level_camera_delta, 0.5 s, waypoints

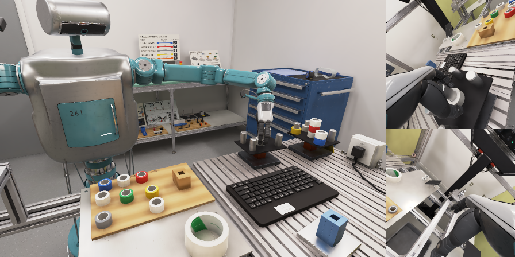R -436 113 399, 0 100 0, 43 0 -90, 96, tips 15 -12 123, 21 106 124, 4 106 125. L 260 355 767, 0 100 0, 9 0 100, 47, tips 15 -16 124, 24 -78 125, 7 -78 125. Camera 453, 0 38 92, 100 0 0

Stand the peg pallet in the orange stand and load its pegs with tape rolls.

L481438492500500500501t500500500i500500500m500500500
